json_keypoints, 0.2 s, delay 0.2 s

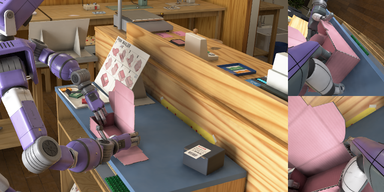R 479 -135 840, 12 93 -34, 99 -12 0, 96, tips 15 -37 106, 21 131 107, 4 131 108, -13 131 105. L 478 56 830, 37 -2 -93, 1 100 -2, 26, tips 15 -27 124, 24 -68 126, 6 -67 126, -10 -39 66. Base. Camera -124 -1613 1670, 41 83 -37, 90 -43 3
{"right": {"points": [465.1, -246.8, 880.2, 421.6, -127.6, 839.6, 536.8, -142.0, 839.9], "thumb": [14.9, -36.6, 105.6], "index": [20.9, 130.5, 106.5], "middle": [3.7, 130.6, 108.0], "ring": [-12.9, 131.3, 104.7]}, "left": {"points": [433.4, 57.9, 941.5, 478.6, 78.4, 829.8, 478.0, 32.8, 830.6], "thumb": [14.9, -27.1, 124.4], "index": [24.0, -68.0, 125.9], "middle": [6.2, -67.3, 126.0], "ring": [-9.7, -39.3, 65.8]}, "base": [0.0, 0.0, 0.000]}

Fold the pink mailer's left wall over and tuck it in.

{"right": {"points": [466.9, -246.7, 879.3, 423.3, -127.5, 838.6, 538.4, -141.8, 838.8], "thumb": [14.9, -36.4, 105.8], "index": [21.8, 129.3, 108.4], "middle": [3.7, 131.2, 107.7], "ring": [-12.8, 131.2, 104.8]}, "left": {"points": [437.1, 51.5, 940.4, 478.3, 80.9, 828.1, 477.6, 25.1, 827.1], "thumb": [14.9, -21.1, 124.3], "index": [23.7, -72.2, 124.5], "middle": [6.3, -72.7, 124.6], "ring": [-11.3, -42.7, 73.8]}, "base": [0.0, -0.1, 0.000]}
